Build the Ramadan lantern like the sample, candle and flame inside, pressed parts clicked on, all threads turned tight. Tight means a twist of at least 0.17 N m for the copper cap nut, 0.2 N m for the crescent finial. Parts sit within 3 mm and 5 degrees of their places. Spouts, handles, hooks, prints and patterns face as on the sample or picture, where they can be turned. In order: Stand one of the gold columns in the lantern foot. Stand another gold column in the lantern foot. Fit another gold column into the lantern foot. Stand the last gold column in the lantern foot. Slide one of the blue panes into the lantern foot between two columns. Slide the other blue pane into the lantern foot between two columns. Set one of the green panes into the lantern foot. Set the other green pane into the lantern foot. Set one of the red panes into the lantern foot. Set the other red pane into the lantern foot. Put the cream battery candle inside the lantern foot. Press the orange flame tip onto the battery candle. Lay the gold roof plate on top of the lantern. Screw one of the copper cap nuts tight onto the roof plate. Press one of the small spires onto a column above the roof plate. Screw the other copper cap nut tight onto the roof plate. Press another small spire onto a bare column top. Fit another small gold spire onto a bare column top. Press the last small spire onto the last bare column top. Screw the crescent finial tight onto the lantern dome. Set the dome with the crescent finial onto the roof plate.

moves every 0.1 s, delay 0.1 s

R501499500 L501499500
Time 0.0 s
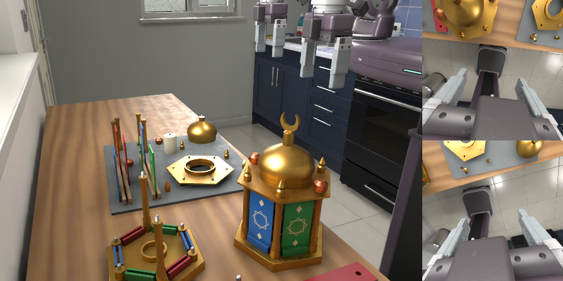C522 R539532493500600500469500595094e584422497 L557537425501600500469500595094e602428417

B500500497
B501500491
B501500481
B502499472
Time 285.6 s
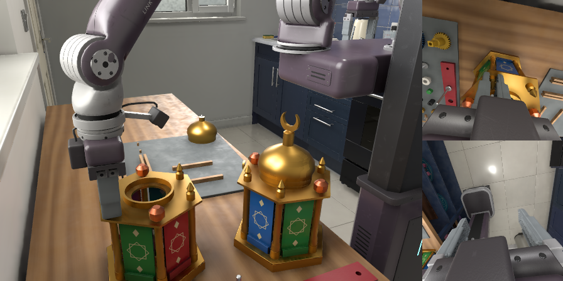C522 R625532556500600501592499539094e634423511 L461574362499600500465500594013e498471399

hold
hold
L501496501
L501492501
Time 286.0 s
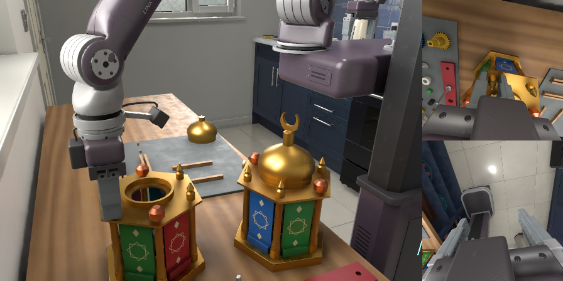C522 R625532556500600501592500539094e634423511 L462573362500600500465500594023e498471399

L501486501
L501481501
L501477501
L502476501
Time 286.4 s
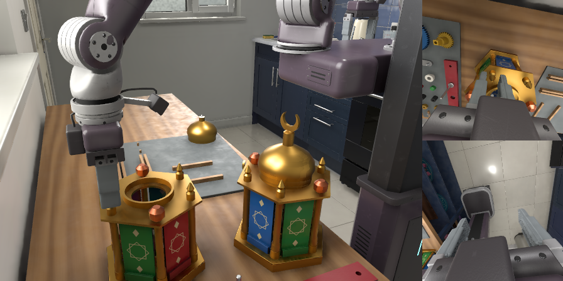C522 R625532556500600501592499539094e634423511 L462567362499600500465500594023e499467400

L501479501
L501486501
L500493501
hold
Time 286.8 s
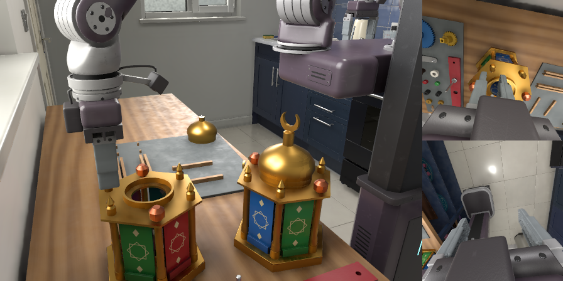C522 R625532556500600501592499539094e634423511 L462560362499600500465500594023e501461401

hold
hold
hold
B495498500
B484494499
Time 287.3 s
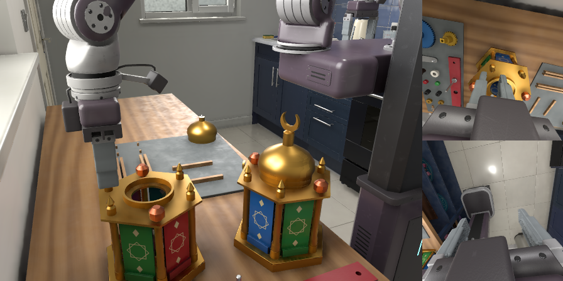C522 R625532556500600501592499539094e634423511 L462560362500600500465500594023e501461402

B470489498
L505498496 B457485498
L506498495501499500500 B450483497
B449482497
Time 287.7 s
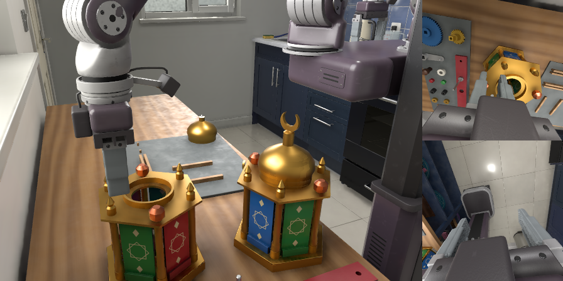C522 R631532550501600500592499539094e642423502 L467560357500600499465501594023e510461393

L499500500500500500500 B456484498
L497500505 B466488498
B481494499
hold
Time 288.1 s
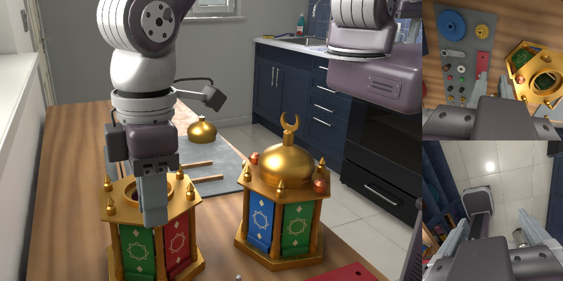C522 R649531530500600501592500538094e656423487 L483560338500600500465499594023e522461379

hold
hold
hold
hold
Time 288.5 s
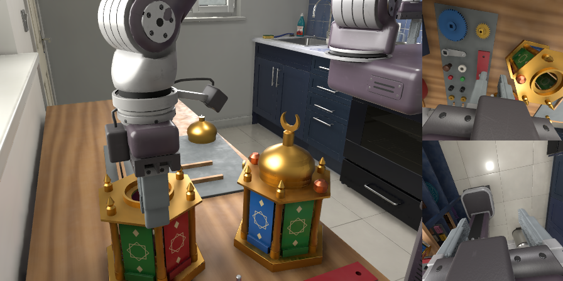C522 R648532531501600500592499538094e657423486 L483560339500600500465500594023e523461378

hold
hold
hold
L499499502
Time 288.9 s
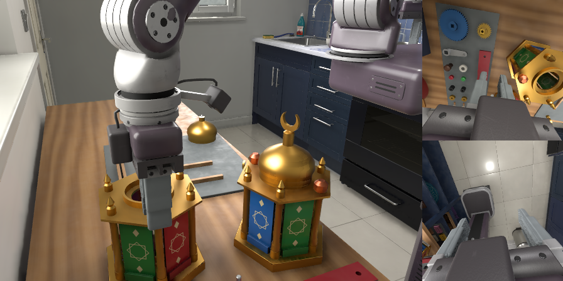C522 R650532530500600501592500538094e657423485 L484560338500600500465500594023e523461377

hold
L503499503
L505499507500499500500
L506498515500498500500
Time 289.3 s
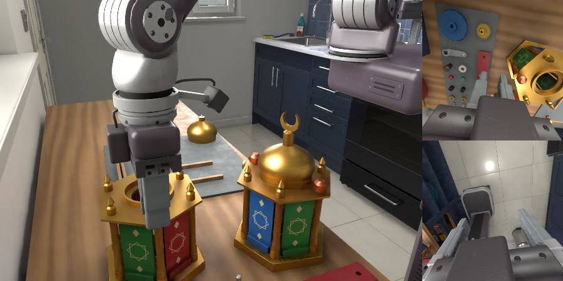C522 R649532530500600501592499538094e657423485 L484560339500600500465500594023e523461378

L509499525500497500500
L512499535500496500500
L516499545500495500500
L518499549500494500500
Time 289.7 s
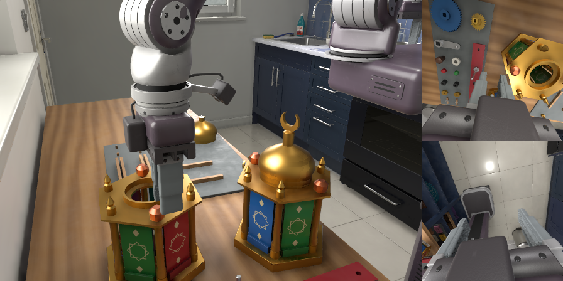C522 R649532530500600501592499538094e657423485 L487560349500600500461500592023e525455383

L519499552501493500500
L519499552501493500500
L518499551501494500500
L519500552501494500500
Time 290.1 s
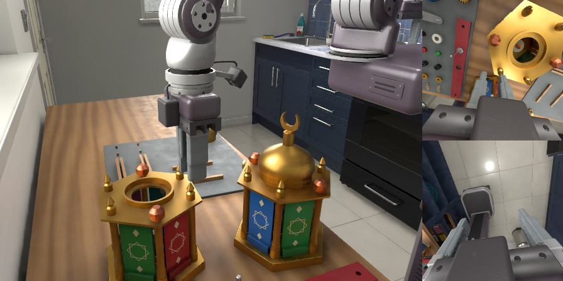C522 R649532531500600501592499538094e657423485 L494560370500600499452501588023e527446394

L519501552501493500500
L519504552501493500500
L518508551501494499500
L518513550501494499500
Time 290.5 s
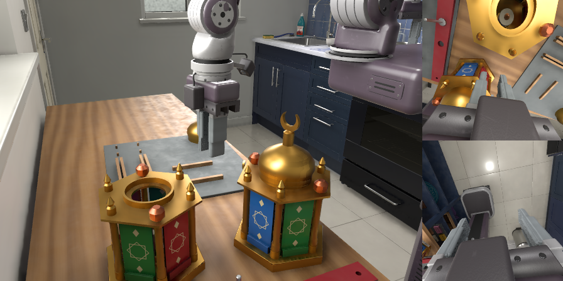C522 R649532531500600501592499538094e657423485 L502561392499600499444500583023e529441405

L517518549501493500500
L517522547501493500500
L517524546501494500500
Re500499500 L516525546501494500500e492521533
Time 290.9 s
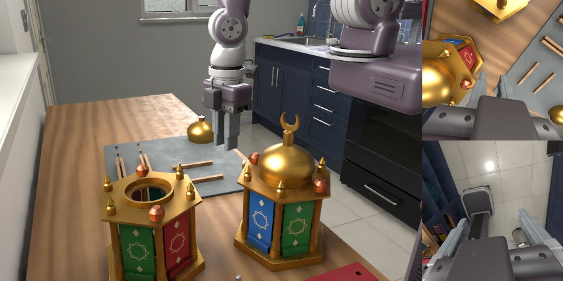C522 R649532531500600501592499538094e657423485 L508568413500600499436501577023e525443417

Re500499501 L516526546501493501500e494523536
L518527547501493501500e489524541
Re500499501 L518526546500494500500e491525545
L515525545501494500500
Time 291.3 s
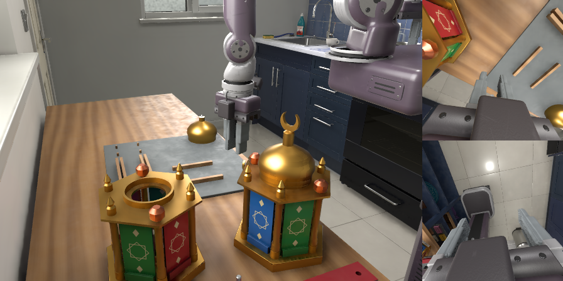C522 R649532531500600501592499538094e657423485 L515580433500600500429500570023e520453433

L515525544501494500500
L515523541501494500500
L513520534501495500500
L509515525501496500500
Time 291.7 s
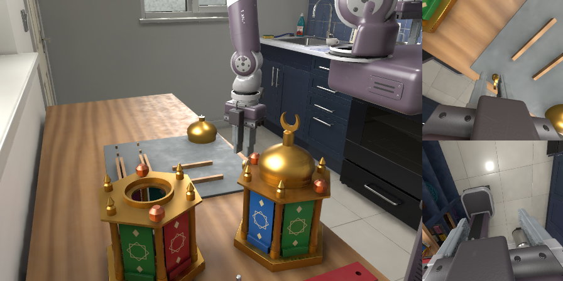C522 R649532531500600500592499538094e657423486 L521590451500600499423501564023e521463452

L505509516
L503504508
L501502503
L500500500
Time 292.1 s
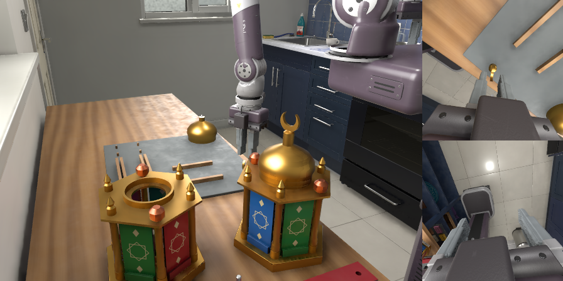C522 R649532531500600500592500538094e657423486 L524595459500600499421501561023e523468461

hold
hold
hold
hold
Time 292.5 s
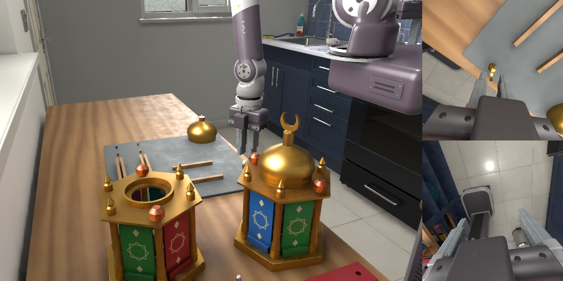C522 R649532531500600500592500538094e657423486 L524595459500600499421501561023e523468461

L501500498
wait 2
L500499499
hold
L500500499501499501497
L501503500
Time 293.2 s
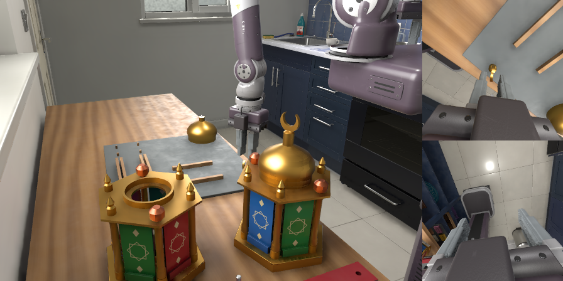C522 R649532531500600500592500538094e657423486 L524595459500600500421500561023e523468460

L501507500500499500500
L501513499500499500500
L501518499
L500516499
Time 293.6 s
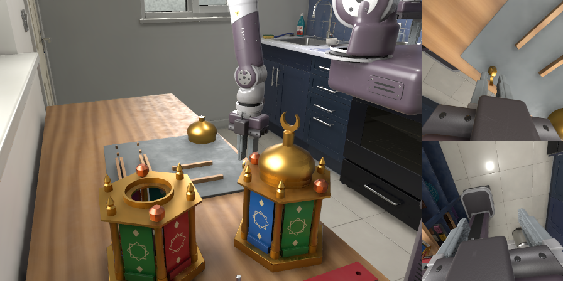C522 R649532531500600500592500538094e657423486 L524600459500600500420500560020e522472461

L500510500
L501504500
hold
hold
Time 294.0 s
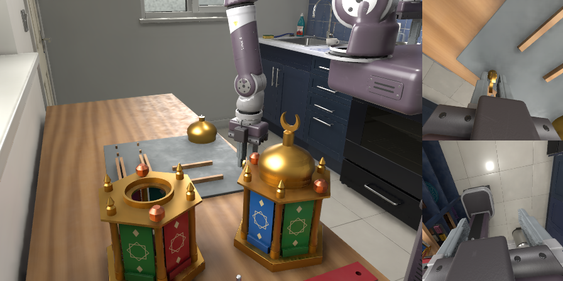C522 R649532531500600500592500538094e657423486 L524604459500600500420500560020e520477462

hold
L500499499500500500480
hold
hold
hold
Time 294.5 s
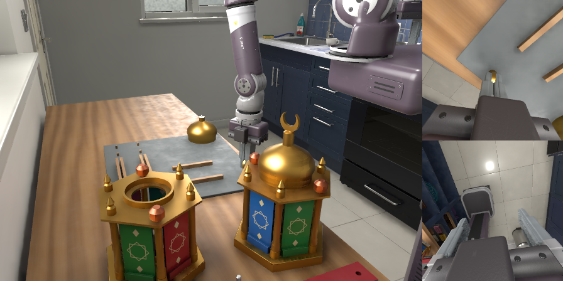C522 R649532531500600500592500538094e657423486 L524604459500600500420500560005e520477462

L501497500
L500492501500499500500
L497486507500496500500
L492481517500492500500
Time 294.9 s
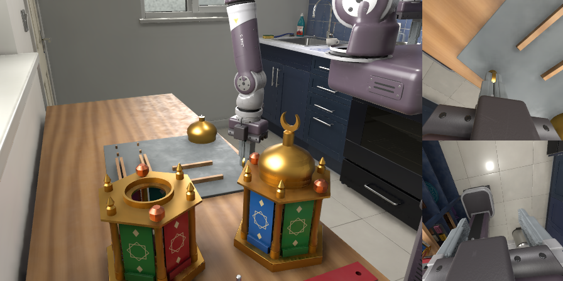C522 R649532531500600500592500538094e657423486 L523602460500600500419500559005e521476462

L487475527500487500500
L484469535501484500500
L482467539501482500500
L480466540500481500500
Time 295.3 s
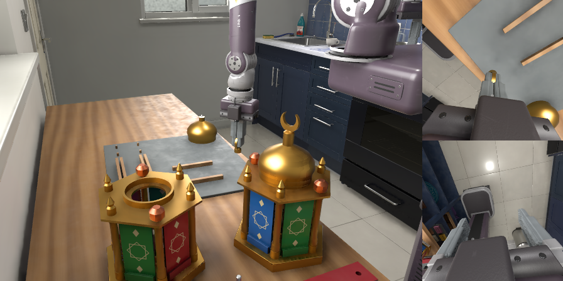C522 R649532531500600500592500538094e657423486 L517590472499600501409499541005e525466465

L479469542500481500500
L478473545500480500500
L478479546500480499500
L477485548501481500500
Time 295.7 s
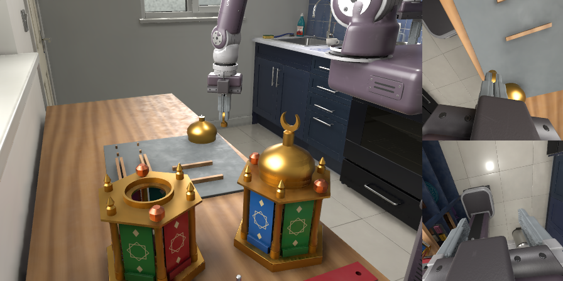C522 R649532531500600500592500538094e657423486 L507578491500600499401500513005e529458470

L477492548501481500500
L476496549501481501500
L478499546501482501500
L482503537501485501500
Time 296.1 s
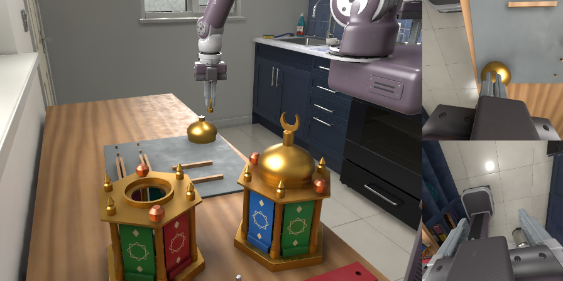C522 R649532531500600500592500538094e657423486 L497575512500600499401500484005e528464478

L487506525501488501500
L493509513501492500500
L498508503501496500500
L500504499
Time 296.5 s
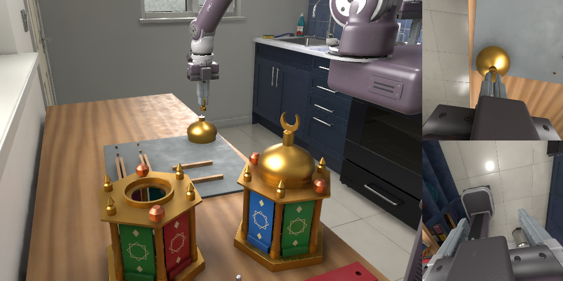C522 R649532531500600500592500538094e657423485 L492578522501600499405500469005e526474483

hold
hold
hold
L500500500
L499500502
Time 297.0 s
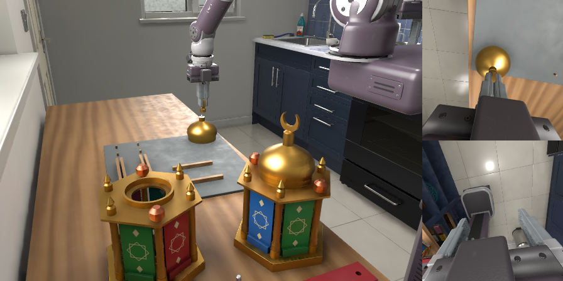C522 R649532531500600500592500538094e657423486 L492579522500600500405500468005e526475483

L498501503
L499502503
L499504501
L500505500
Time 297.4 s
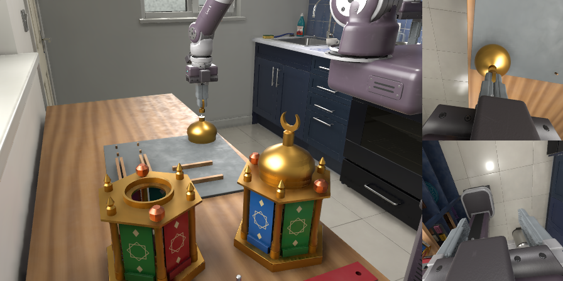C522 R649532531500600500592500538094e657423486 L491580523500600500405500468005e525477483

L500505500
L501504500
L501505499
L501505499
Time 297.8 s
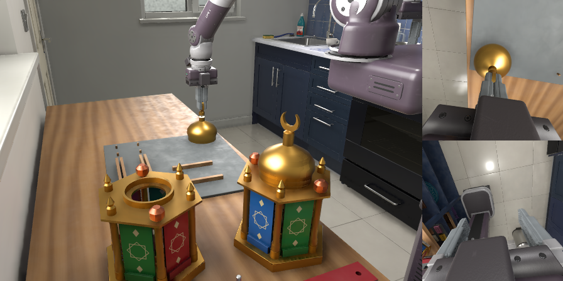C522 R649532531500600500592500538094e657423485 L491582523500600500405500468005e525479484

L501505499
L501499499
hold
hold
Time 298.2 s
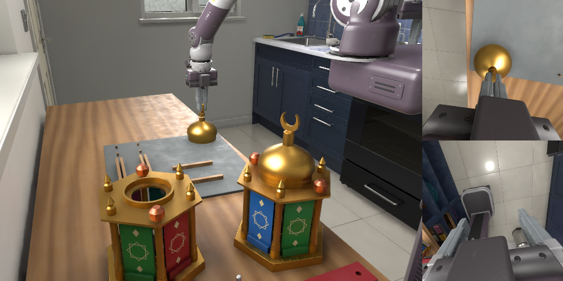C522 R649532531500600500592500538094e657423486 L491583523500600500405500468005e525480484

hold
hold
hold
L500500499500513501500
L500501499500528501500
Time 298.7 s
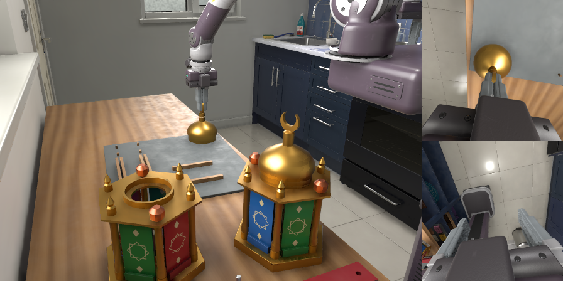C522 R649532531500600500592500538094e657423486 L491583523500600500405500470005e525480484

L500501499500543501500
L500501499500553501500
L500501499500558501500
L500501499500558501500
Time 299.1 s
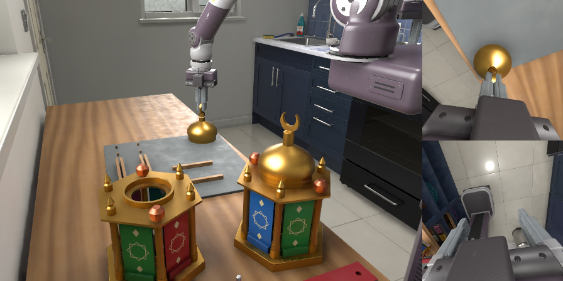C522 R649532531500600500592500538094e657423486 L491583523500600500406500535005e525480484

L500501499500559501500
L500501499500559501500
L500501499500559501500
L500501499499560501500
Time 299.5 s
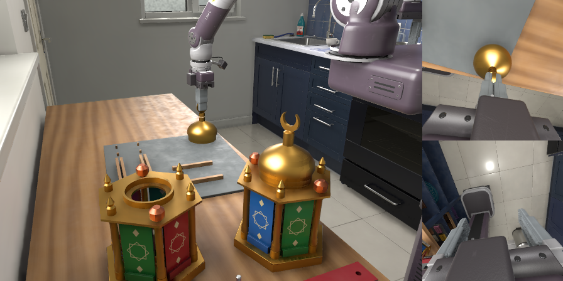C522 R649532531500600500592500538094e657423486 L490583523500600500466500594005e525480484

L500501500499559501500
L500501500500558501500
L500501500500559501500
L500501499500557501500
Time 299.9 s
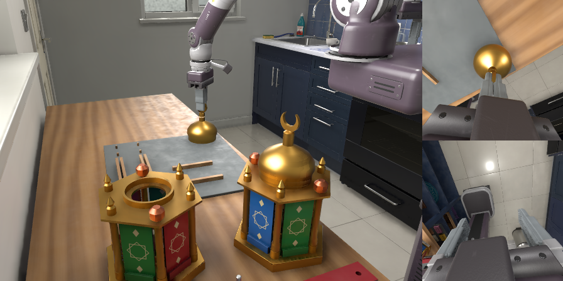C522 R649532531500600500592500538094e657423486 L490583524501600500550500587005e525481484

L501501499500544501500
L501501499500529501500
L501501499500521501500
L500501499500520501500
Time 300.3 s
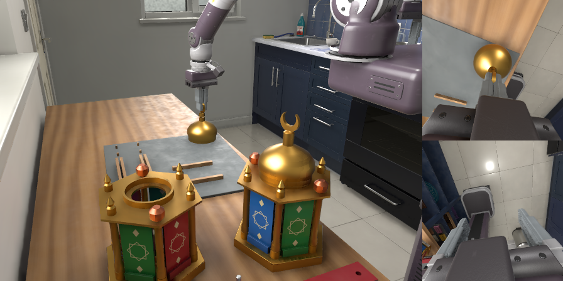C522 R649532531500600500592500538094e657423486 L490583524500600500589500545005e525481484

L500501499500520501500
L501501499500522501500
L501501499500536501500
L501501499500548501500
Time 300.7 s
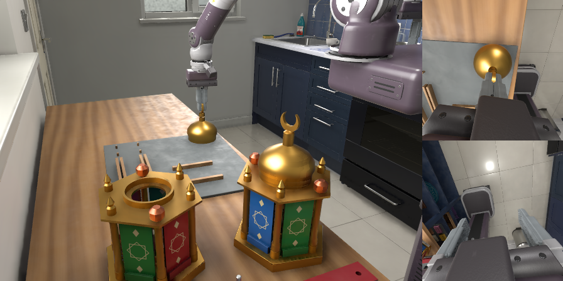C522 R649532531500600500592500538094e657423486 L491583524500600500599500513005e525481484

L501501499500541501500
L501501499500527501500
L501501499500521500500
L501501499500520500500
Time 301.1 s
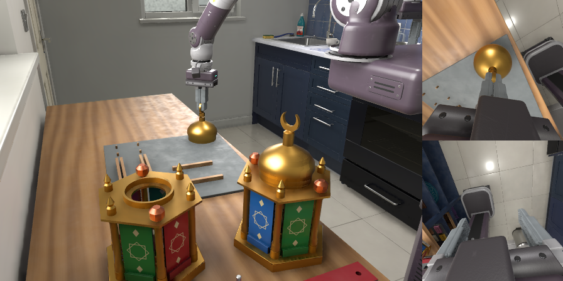C522 R649532531500600500592500538094e657423486 L491583524500600500594500465005e525480484

L500501498500520501500
L501501498500522501500
L501501498500536501500
L501502498500551500500
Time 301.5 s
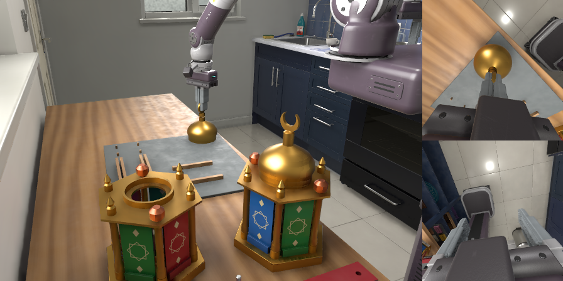C522 R649532531500600500592500538094e657423486 L491583524500600500574500433005e525480484

L500502498500557500500
L501502498500559501500
L500502498500559501500
L500502498500556501500
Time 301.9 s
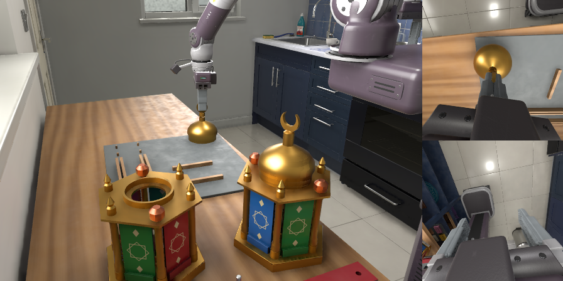C522 R649532531500600500592500538094e657423486 L491583524500600500499500400005e525480484

L500502498500539501500
L500501498500522501500
L500501498500513501500
L500502498500511501500
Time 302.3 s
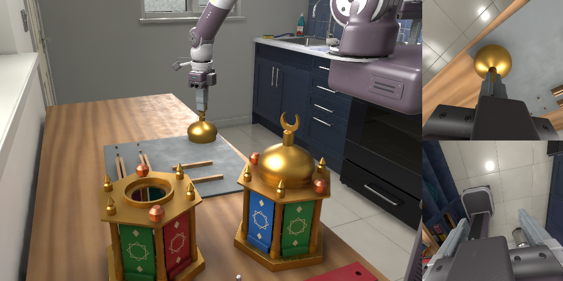C522 R649532531500600500592500538094e657423486 L491583524500600500454500411005e525480484

L500502498500511501500
L500502498500510501500
L500502498500506501500
hold
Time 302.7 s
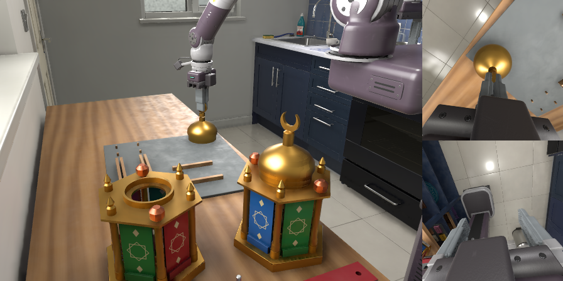C522 R649532531500600500592500538094e657423486 L491583524500600500440500420005e525480484

hold
L500499499500500500500
hold
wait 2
L501499499500500500540
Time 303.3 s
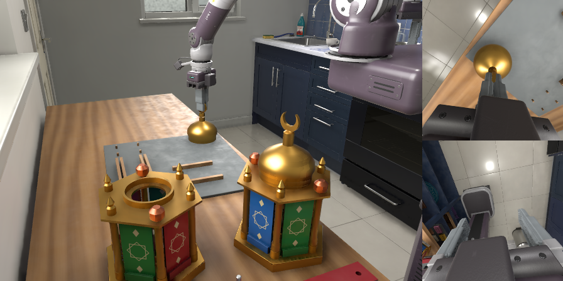C522 R649532531500600500592500538094e657423485 L491583523500600500439500421005e525480484

L501499499500500500540
L500499500500500500534
hold
L501499499501499501500
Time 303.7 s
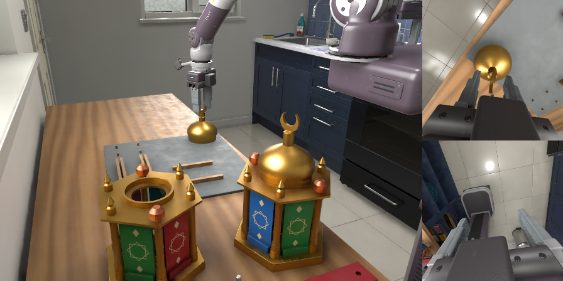C522 R649532531500600500592500538094e657423485 L491583523501600500439500421048e525480484

L501499499500489501500
L500499499500476500500
L500499499500461500500
L500499499500449500500
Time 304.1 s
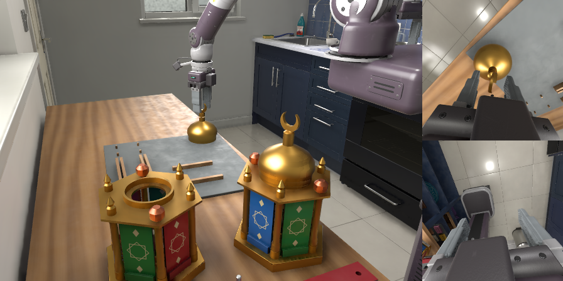C522 R649532531500600500592500538094e657423485 L491584523500600500453500411048e525480484

L501499499500442500500
L501499499501441500500
L501499500501441500500
L500499499500441500500
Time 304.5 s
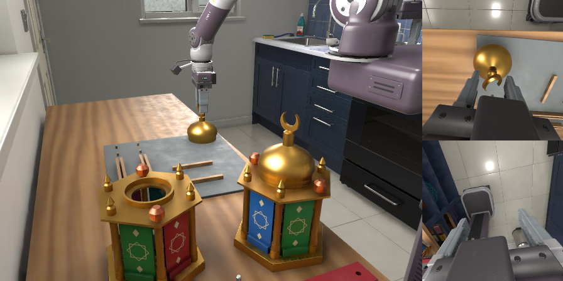C522 R649532531500600500592500538094e657423485 L491584523500600500533500405048e525480484

L500499499500440500500
L501499499500441500500
L501499499501441500500
L501499499501441500500
